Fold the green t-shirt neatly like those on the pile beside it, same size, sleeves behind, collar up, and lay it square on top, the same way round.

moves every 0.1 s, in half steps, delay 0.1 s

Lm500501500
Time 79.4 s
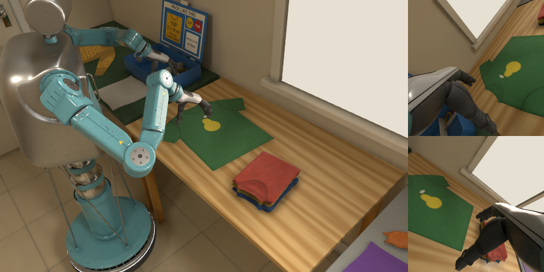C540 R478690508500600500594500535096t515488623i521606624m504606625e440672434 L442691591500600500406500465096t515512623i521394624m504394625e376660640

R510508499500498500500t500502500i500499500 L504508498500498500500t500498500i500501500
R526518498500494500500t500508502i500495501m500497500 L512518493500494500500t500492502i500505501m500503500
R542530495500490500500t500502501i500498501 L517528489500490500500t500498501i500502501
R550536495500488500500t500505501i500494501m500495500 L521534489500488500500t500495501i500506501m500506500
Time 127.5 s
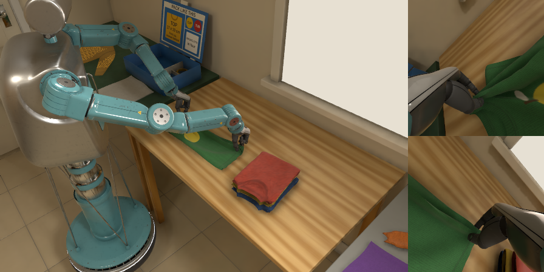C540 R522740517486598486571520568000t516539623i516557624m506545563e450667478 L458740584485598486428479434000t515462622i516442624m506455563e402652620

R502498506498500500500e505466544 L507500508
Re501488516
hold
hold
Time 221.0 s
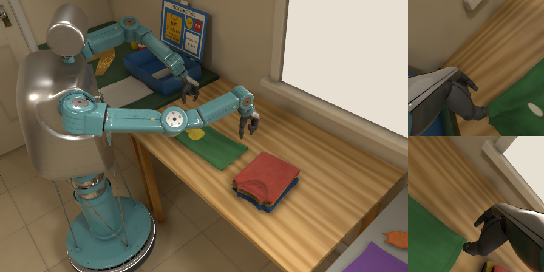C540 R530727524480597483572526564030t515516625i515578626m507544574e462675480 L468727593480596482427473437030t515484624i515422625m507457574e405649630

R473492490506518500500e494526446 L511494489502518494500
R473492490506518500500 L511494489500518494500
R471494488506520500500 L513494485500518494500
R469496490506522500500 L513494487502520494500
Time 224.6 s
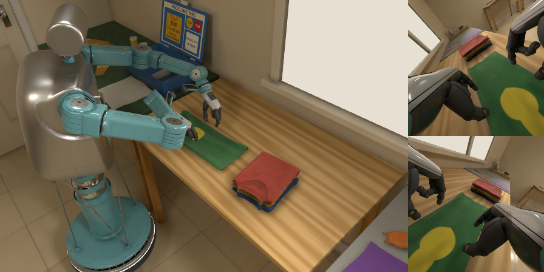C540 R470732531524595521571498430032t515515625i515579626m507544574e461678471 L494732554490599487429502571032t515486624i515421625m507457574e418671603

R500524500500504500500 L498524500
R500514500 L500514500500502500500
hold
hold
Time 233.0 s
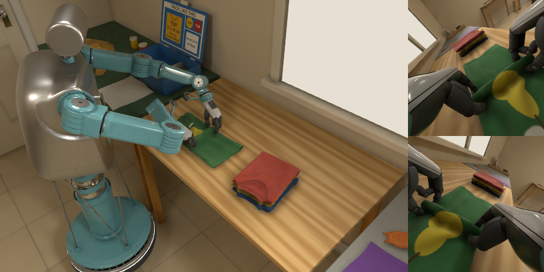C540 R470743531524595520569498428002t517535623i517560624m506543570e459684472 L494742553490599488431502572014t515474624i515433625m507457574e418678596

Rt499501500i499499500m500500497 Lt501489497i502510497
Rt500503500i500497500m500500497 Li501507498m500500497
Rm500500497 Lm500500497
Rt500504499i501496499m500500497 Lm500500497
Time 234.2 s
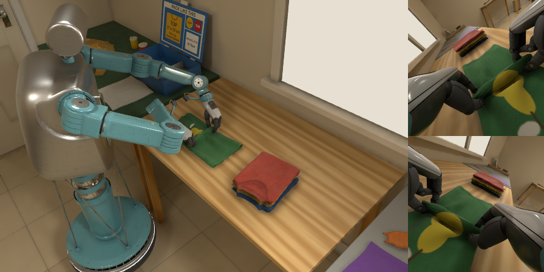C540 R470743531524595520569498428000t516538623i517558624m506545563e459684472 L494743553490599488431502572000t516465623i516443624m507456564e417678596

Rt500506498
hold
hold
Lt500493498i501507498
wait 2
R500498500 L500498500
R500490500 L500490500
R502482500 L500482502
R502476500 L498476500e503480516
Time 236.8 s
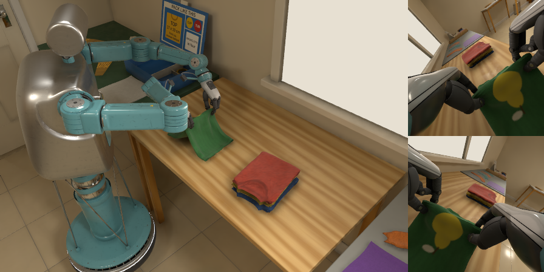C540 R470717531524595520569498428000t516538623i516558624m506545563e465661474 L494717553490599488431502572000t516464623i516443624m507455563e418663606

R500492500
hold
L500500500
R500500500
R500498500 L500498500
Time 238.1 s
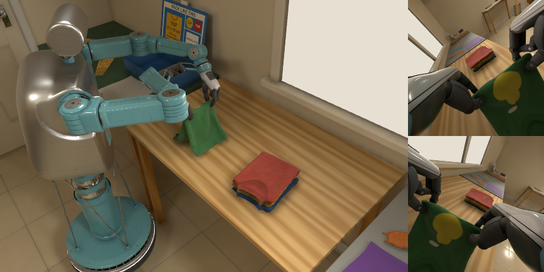C540 R470704531524595520569498428000t516538623i516558624m506545563e465650474 L494704554490599488431502572000t516464623i516443624m507455563e418656607

R500462500e496450500 L500462500
R500462500e494446500 L500460500
R500462500e492446499 L498462498
R500462500e490444497 L500462500
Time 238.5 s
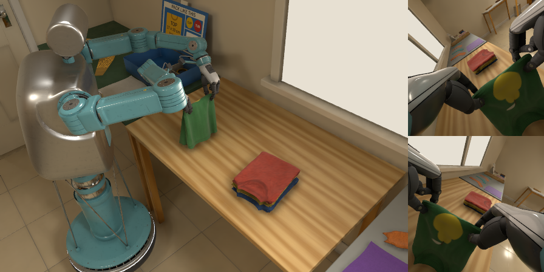C540 R470696531524595520569498428000t516538623i516558624m506545563e464639474 L494696553490599488431502572000t516464623i516443624m507455563e418651607

R498464500e488444497 L500464500
R500466500e488450497 L500466500
R500466500498498500500e486452495 L498468500500498502500
R500470498498494502500e483454493 L494470500500494502500
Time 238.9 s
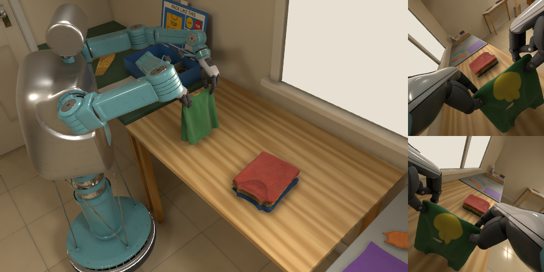C540 R470690531524595520569498428000t516538623i516558624m506545563e462630474 L494689553490599488431502572000t516464623i516443624m507455563e418648607

R498472496500492502500e483456487 L492472501498492500500
R496474494500492500500e485464487 L490476503498492500500i501507498
R498476494498492500500e489472485 L490478503498492500500
R498480494498492502500e487474489 L490480503500492502500
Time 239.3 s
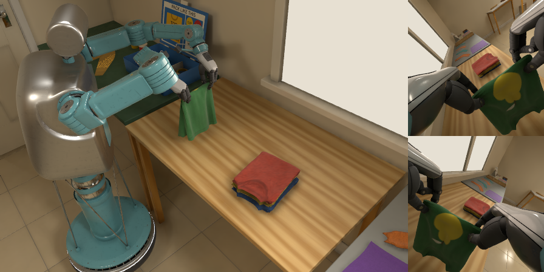C540 R469684530522595521573498432000t516538623i516558624m506545563e459621471 L492684554490599486427502568000t516464623i516444624m507455563e417645609

R498484496500494502500e489476485 L492484503500494502500t500493498
R498486496500494500500e489480489 L494486500500494500500
R500492498e494488494 L496494500
hold
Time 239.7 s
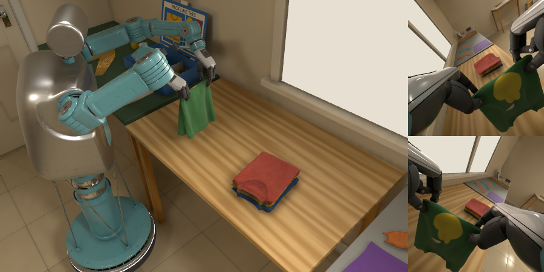C540 R469681529520596521576498435000t516538623i516558624m506545563e456617469 L490680554490599486424502565000t515464623i516444625m507456563e416642612

Li501508497
hold
hold
hold
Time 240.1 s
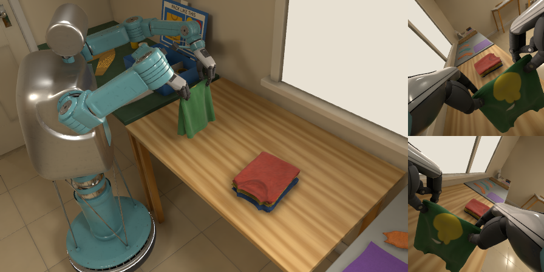C540 R469681529520596521576498435000t516538623i516558624m506545563e456616469 L490680554490599486424502565000t515464623i516444624m507456563e416642612

hold
hold
hold
hold
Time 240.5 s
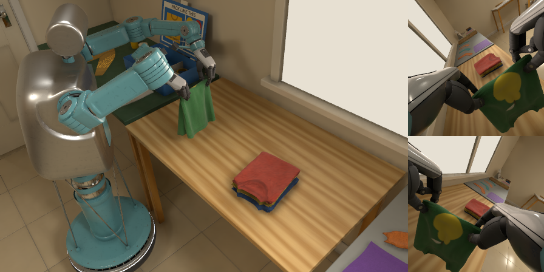C540 R469681529520596521576498435000t516538623i516558624m506545563e456616469 L490680554490599486424502565000t515464623i516444624m507456563e416642612

hold
R498496496500494500500 L494496500500496500500
R498494494500490500500 L490494503498490502500
R497494492500488500500 L486494503498486502500
R497494492498486502500 L484494503500486500500
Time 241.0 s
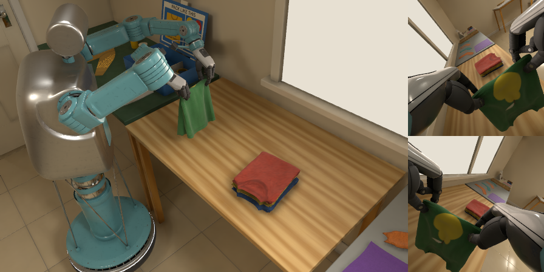C540 R469680529520596522579498438000t516538623i516558624m506545563e456616467 L489680554490598485422502562000t515464623i516444624m507456563e415641614

R497494492498484502500 L482492503500486500500
R497492492500484500500 L480492501500484500500
R497492492500482500500 L478492502498482500500
R495492490498482500500 L476494502498482502500
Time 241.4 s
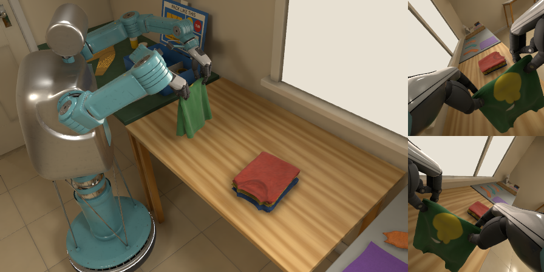C540 R468679527517596523585498447000t516538623i516558624m506545563e456616462 L486678555492598484415502553000t515464623i516444624m507456563e412638618

R497492490498480500500 L476492502498480502500e481472517
R497492490500480502500 L476492502500480500500e477468518
R497492490500478502500 L474490500500480500500
R497490492498478500500 L472490500498478502500
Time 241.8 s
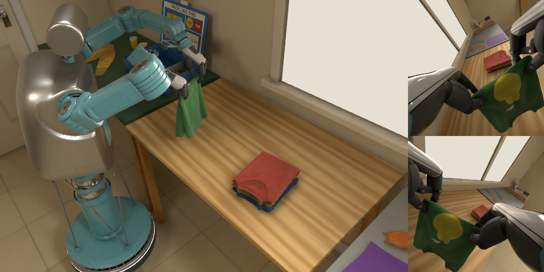C540 R467677525513596524592498460000t516538623i516558624m506545563e455616455 L481677555494598482408502540000t515464623i516444624m507456563e407632622

R497490492498478500500 L472492500498476502500
R497492492500476500500 L470492500498476500500
R497492490500474500500 L468492500500476500500
R497492492498474500500 L468492498500474500500
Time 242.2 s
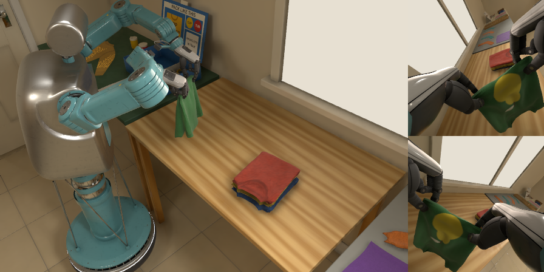C540 R467675523508596525597498476000t516538623i516558624m506545563e454618447 L475675555497598480403502524000t514464623i516444624m507456563e403627625

R498492494498474500500e488506465 L468492498498474502500
R498494494498474500500 L468494496498474502500e484468497
R498494494498474502500 L468494496498474500500i501507498
R498494494500474500500 L465492492498474500500
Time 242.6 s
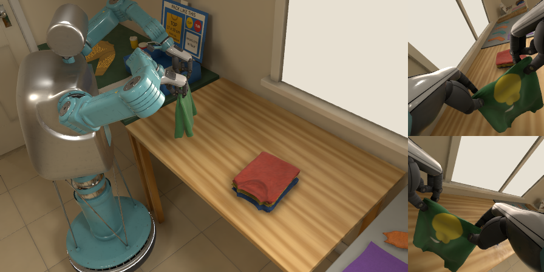C540 R466674522503597525600498495000t516538623i516558624m506545563e452620439 L468674554500598479400502505000t514464623i516444624m507456563e400621625

R498496494500474500500 L466494494498474500500t502493498
R498496496498474500500 L465496492500474500500i501508497
R498494498498474500500 L467496492500472502500t502492498
R498494498500474500500 L467496492498472502500
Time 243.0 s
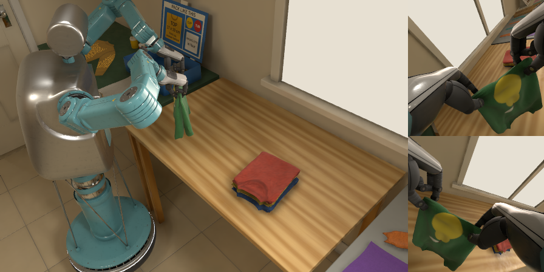C540 R465673521498597524599498514000t516538623i516558624m506545563e450623432 L461673553505597478401502486000t514464623i516444625m507456563e398616624

R498496498500474500500 L467496490498474500500
R498496500498474500500 L467496490500476500500
R496496500498474500500 L469496490500476500500e496470472
R496496500500476500500 L471496490500476500500
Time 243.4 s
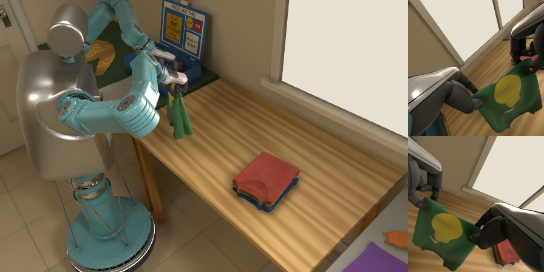C540 R465672521494597523594498533000t516538623i516558624m506545563e448626428 L454672551509597479406502467000t514464623i516444625m507456563e397611620

R496496500500478500500 L471498490500476500500
R498498502500478500500 L471498490498476500500
R496498504498478500500 L473498490498478500500
R496498502498478500500e496500494 L475498488500480500500
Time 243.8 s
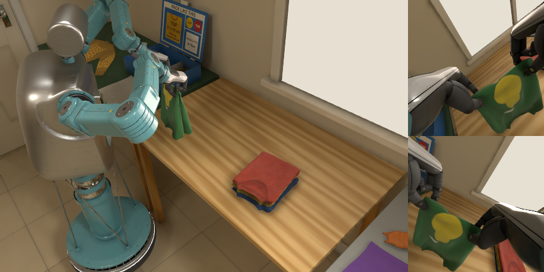C540 R464671521490597521587498549000t517538623i516558624m506545563e447629425 L448671549513597480413502451000t514464623i516444625m507456563e397606614

R496498502500480498500 L475498488500480500500
R496498502500480498500 L477498490500480500500
R496498504500482500500 L479498489500482500500
R496498504500484500500 L481498491500484500500
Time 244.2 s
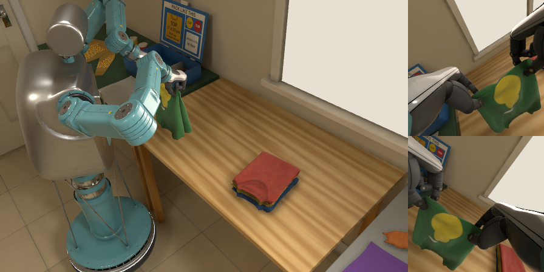C540 R463671521488598518579498562000t517538623i516558624m506545563e447629424 L443671547517597481421502438000t513464623i516444625m507456563e397602607

R496500502500484500500 L481500491500484500500
R496500502500486500500 L483500491500486500500
R496500504500486500500 L485500491500486500500
R496500504500488500500 L487500493498488500500
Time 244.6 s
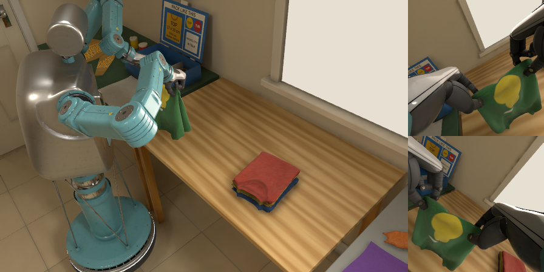C540 R462670522486598516571498570000t517538623i516558624m506545563e447631424 L439670545519597483429502430000t513464623i516444624m507456563e398600602

hold
L498500498500498500500
L500500500
hold
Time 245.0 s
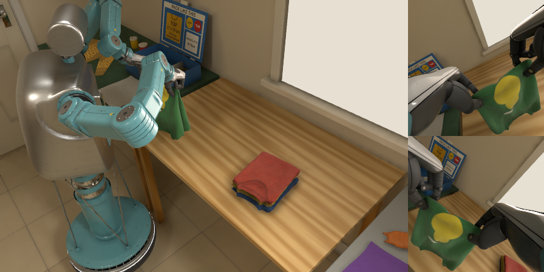C540 R461671522486598516567498574000t517538623i516558624m506545563e447631424 L438670544520597484433502426000t513464623i516444624m507456563e398599600

hold
hold
hold
hold
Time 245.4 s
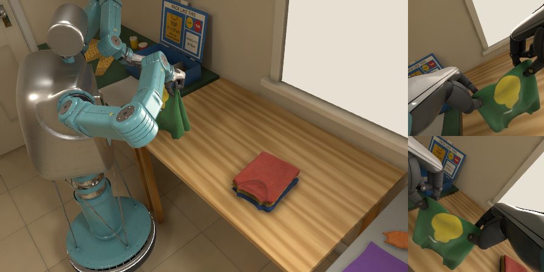C540 R461671522485598516567498574000t517538623i516558624m506545563e447631424 L438670544520597484433502426000t513464623i516444624m507456563e398599600

hold
hold
hold
hold
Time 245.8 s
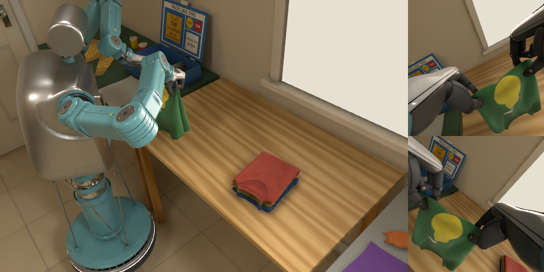C540 R461671522485598516567498574000t517538623i516558624m506545563e447631424 L438670544520597484433502426000t513464623i516444624m507456563e398599600

hold
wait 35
R502500498 L498500500
hold
R502500498498500500500 L498500502
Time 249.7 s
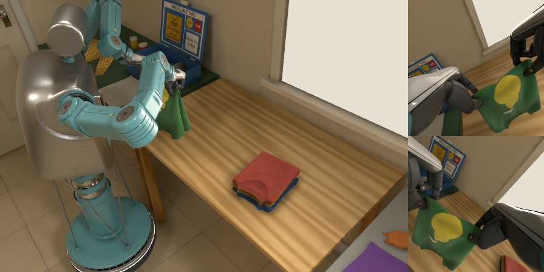C540 R462671522486598516567498574000t517538623i516558624m506545563e447631424 L438670544520597484433502426000t513464623i516444624m507456563e398599600

R502500498 L498500504
L498500502
hold
hold
hold
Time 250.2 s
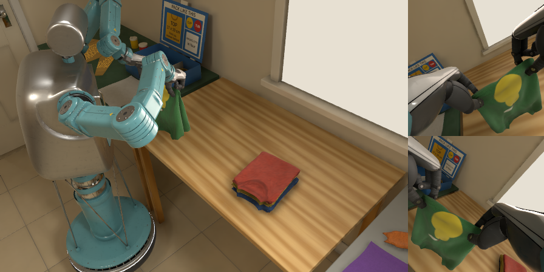C540 R462671522485598515567499574000t517538623i516558624m506545563e447631424 L437670545520597484433502426000t513464623i516444624m507456563e398599600

hold
hold
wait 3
B501495500
B504487500
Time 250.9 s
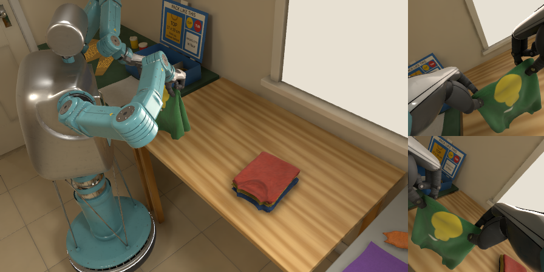C540 R462671522485598515567499574000t517538623i516558624m506545563e447631424 L437670545520597484433502426000t513464623i516444624m507456563e398599600

B507478500
B509470500
B511463500
B514456500
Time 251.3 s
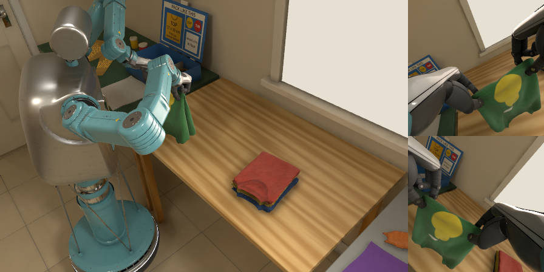C540 R468671513486598515567499574000t517538623i516558624m506545563e453631416 L444670536520597484433502426000t513464623i516444624m507456563e403599593

R502500498 B516450500
R504500498 B517445500
B518441500
B519437500
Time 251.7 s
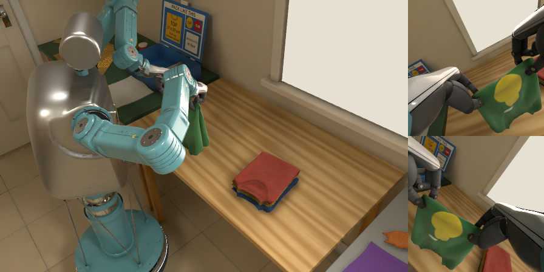C540 R485670492486598515567499574000t517538623i516558624m506545563e471631393 L461670514520597484433502426000t513464623i516444624m507456563e421599570

B520435500
B521433500
B521433500
B520435500
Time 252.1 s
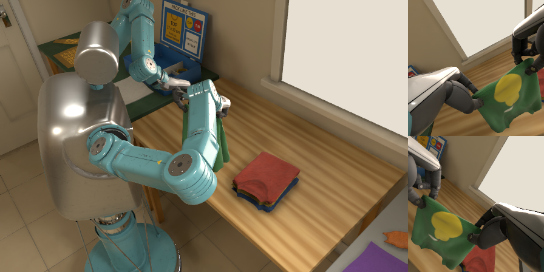C540 R502670471485598515567499574000t517538623i516558624m506545563e485631375 L477670493520597484433502426000t513464623i516444624m507456563e435599552

B519437500
B519440501
B518444501
B516449500
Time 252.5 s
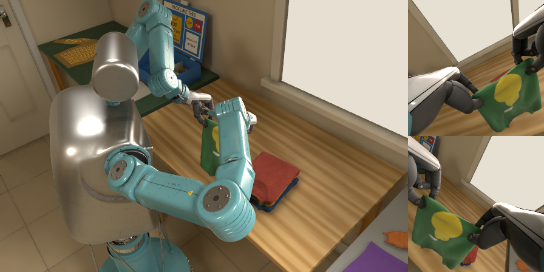C540 R519670448485598515567499574000t517538623i516558624m506545563e503631352 L494670471520597484433502426000t513464623i516444624m507456563e453599529

B513455500
B511462500
B509470500
B507478500
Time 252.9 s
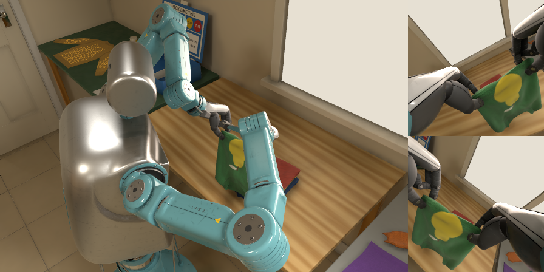C540 R531670432485598515567499574000t517538623i516558624m506545563e515631336 L506670455520597484433502426000t513464623i516444624m507456563e466599512

B505486500
B502494500
hold
hold
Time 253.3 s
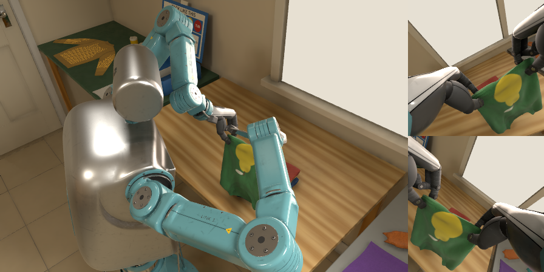C540 R535671428485598515567499574000t517538623i516558624m506545563e520631330 L510670451520597484433502426000t513464623i516444624m507456563e470599507

hold
hold
hold
hold
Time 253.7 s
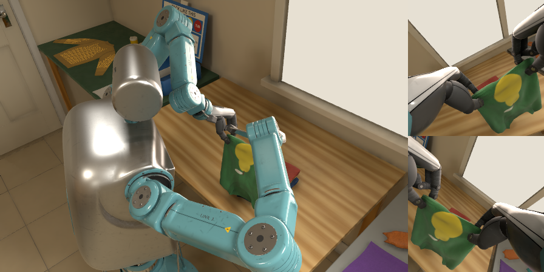C540 R534670429485598515567499574000t517538623i516558624m506545563e520631330 L510670451520597484433502426000t513464623i516444624m507456563e470599507

hold
hold
hold
hold
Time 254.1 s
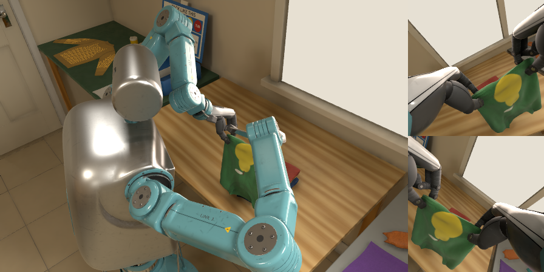C540 R534670429485598515567499574000t517538623i516558624m506545563e520631330 L510670451520597484433502426000t513464623i516444624m507456563e470599507

hold
hold
hold
R500508502 L498508502
R498516504 L496516504
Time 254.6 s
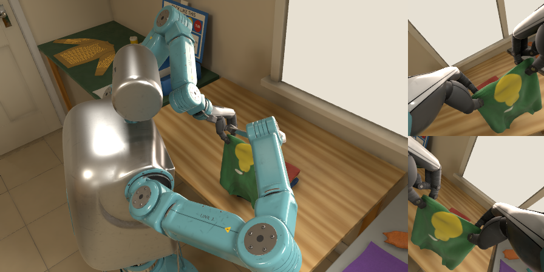C540 R534670429486598515567499574000t517538623i516558624m506545563e520631330 L510670451520597484433502426000t513464623i516444624m507456563e470599507

R498520506 L498520506
R498522506 L498520506
R498524506 L498524506
R499526508 L499526508
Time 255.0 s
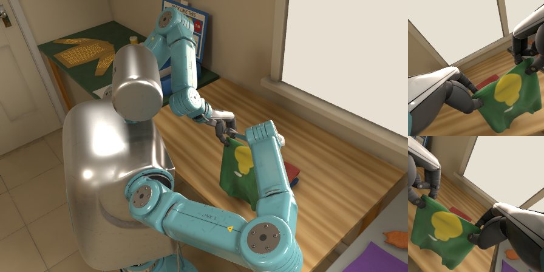C540 R534675430485598515567499574000t517538623i516558624m506545563e521632331 L509675453520597484433502426000t513464623i516444624m507456563e471601507

R501528508 L499528508
R501528510 L501528510
R499528510 L501530510
R501530510 L501530510498500500500
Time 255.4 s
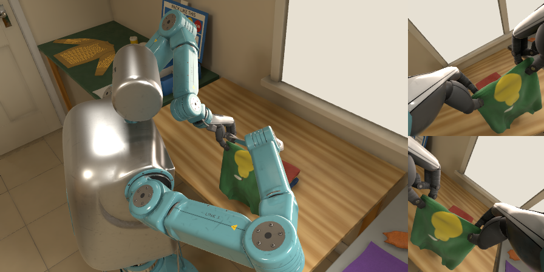C540 R534681432485598515567499574000t517538623i516558624m506545563e523634333 L509681454520597484433502426000t513464623i516444624m507456563e473603507

R505530512 L503530512
R509530513 L509528515
R515528517500500502500 L515528517500500502500
R519526519498500502500e514498523 L519526519
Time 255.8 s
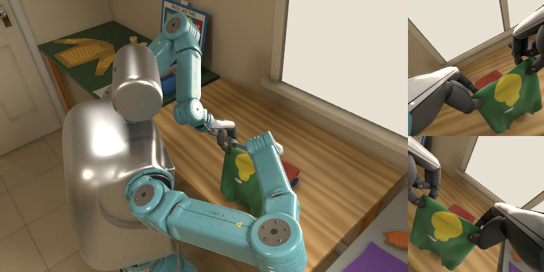C540 R536688435485598515567499574000t517538623i516558624m506545563e526637336 L511688458519597483433501426000t513464623i516444624m507456563e476607510

R519522521 L519522521498500500500
R519516521 L519516521498500500500
R517514521498500502500 L519514521498500502500
R519512521 L519514521498500502500
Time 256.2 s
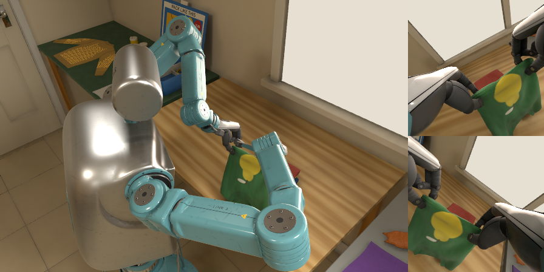C540 R539691439484598514567501574000t517538623i516558624m506545563e528636340 L514691461519597482433499426000t513464623i516444624m507456563e477610513

R519512521498500502500 L520510523496500502500e502530536
R519510521498500502500 L520510523e502530536
R519508521496502502500 L520508523498500502500
R519506521 L517506521498500502500
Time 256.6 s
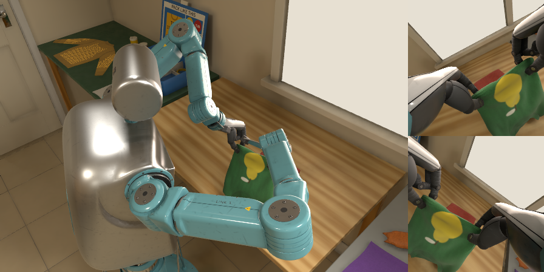C540 R543694443482598512567503574000t517538623i516558624m506545563e531637346 L519694466517597480433497426000t513464623i516444624m507456563e477615519

R517504519498500502500 L517504519
R515504519498500502500 L517504519496500502500
R515502517 L515502517
R513500513498500502500 L511500513
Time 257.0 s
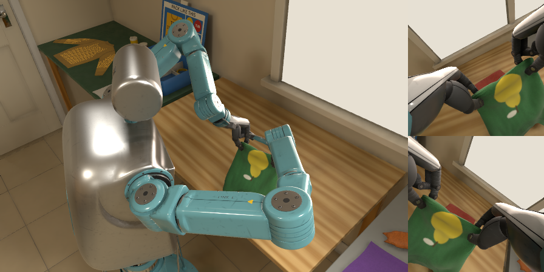C540 R547695447481598510567506574000t517538623i516558624m506545563e533637351 L522695470515596478433494426000t513464623i516444624m507456563e476617523

R507500508 L507500508
hold
hold
hold
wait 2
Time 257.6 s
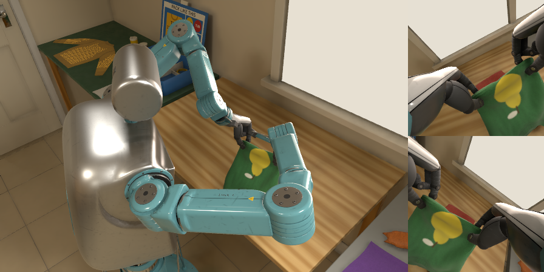C540 R548695448480598509567507574000t517538623i516558624m506545563e533637353 L523695471515596478433494426000t513464623i516444624m507456563e475618525

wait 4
R509502507498500500500 L507504508498500502500
R515508515 L513508515496500502500
R517512521498500502500 L519512521496500502500
R520512523496500504500 L521512521496500502500
